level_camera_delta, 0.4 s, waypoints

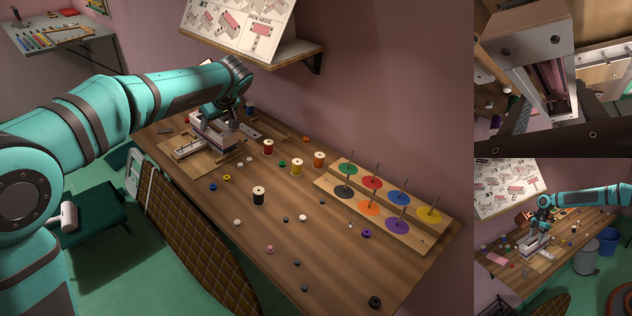R -92 513 802, -32 86 39, -77 0 -63, 57. Camera 588, -2 63 78, 100 3 0

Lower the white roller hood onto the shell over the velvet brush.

R500511499500500500490
